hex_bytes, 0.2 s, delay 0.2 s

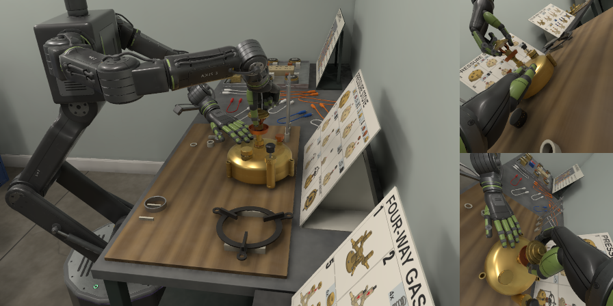R 56 425 1010, 0 100 0, 34 0 94, 37, tips 15 20 124, 24 75 125, 6 70 124, -10 40 62, -21 39 56. L -36 574 1116, 25 91 -34, -52 42 74, 30, tips 55 -104 74, 27 -143 97, 4 -154 101, -18 -145 97, -40 -123 85. Base. Camera 601, -3 46 89, 100 5 0

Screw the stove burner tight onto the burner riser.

7FF804804802800BE4C4E80180D7FC8008008008008008007FF8077EE7FB8017ED800800800800800800D8E80080080080081080A8008008007FE80A811800800800800800800
